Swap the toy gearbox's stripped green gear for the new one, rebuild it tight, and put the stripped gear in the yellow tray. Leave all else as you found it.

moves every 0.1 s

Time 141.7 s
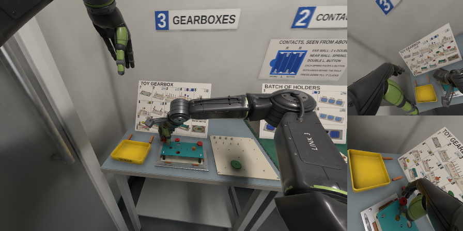C530 R489595362500600500463500593029t515525624i524569626m506569625r490541565l478540558e575538325 L464514348500600500509500400096t515512623i521394624m504394625r487393622l472396602e436510269

R499497500502554499500
R499497500502555499500t500499501
R500498499502555499500l501499501e448493507
R500498498501556499500
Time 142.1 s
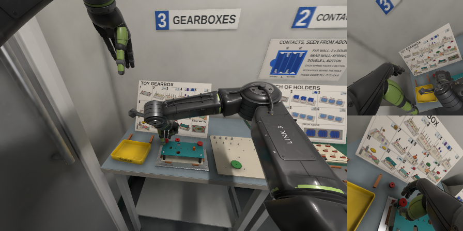C530 R489595362499600500533500594030t515524625i524569626m506569625r490540566l478539559e556534329 L464514348500600500509500400096t515512623i521394624m504394625r487393622l472396602e436510269

R500498498501555499500e448491499
R499499498500555499500e447485493
R499498498501555499500e451491492
R499498498501555499500e457502494
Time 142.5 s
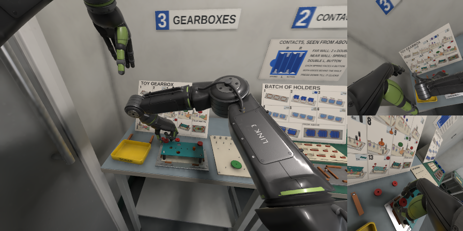C530 R489595362500600500596500529030t515524625i524569626m506569625r490540566l479539560e535530327 L465514348500600500509500400096t515512623i521394624m504394625r487393622l472396602e437509269

R499499498501551499500
R499500498500531500500
R500500499500510500500
hold
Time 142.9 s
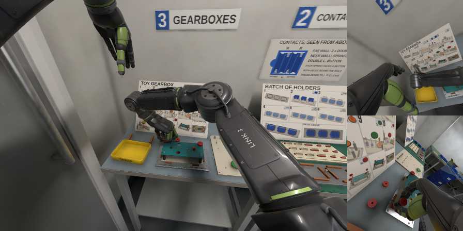C530 R489596362500600500600500491030t515524625i524569626m506569625r490540566l479539560e527534327 L465514348500600500509500400096t515512623i521394624m504394625r487393622l472396602e436509268

hold
Rt500507500i500494500m500496501
hold
R500499499500499500500t500507499i500494499m500495500
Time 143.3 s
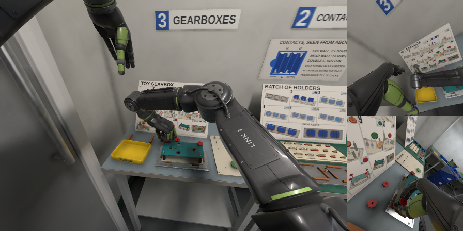C530 R489595362500600500600500492021t515529625i524564626m506566626r490540566l479539560e527534327 L465514348500600500509500400096t515512623i521394624m504394625r487393622l472396602e436509269

R500499498500497500500t500502499i500499499m500499499
R500498498500494500500t501508497i499496499m500497498r500500499l500500499
R500498499500490500500t501515495i499494498m500494497r500500497l500500497e503493498
R500499499500479500500t501519494i499491498m500492497l501500497
